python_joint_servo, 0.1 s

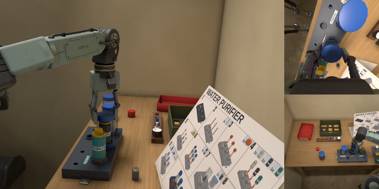R joints 77 111 -70 123 118 -94 -50, 583 -58 140, 0 0 -100, 98 19 0, 56. Torso joints 607. Base. Camera 530 -863 459, 20 94 -29, 98 -20 4
arm.servo_j([1.342, 1.930, -1.226, 2.151, 2.060, -1.643, -0.875])
arm.gripper.move(0.056)
torso.move(0.607)
base.move(0.000, 0.000, 0.000)

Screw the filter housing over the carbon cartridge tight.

arm.servo_j([1.349, 1.936, -1.234, 2.153, 2.059, -1.631, -0.359])
arm.gripper.move(0.047)
torso.move(0.609)
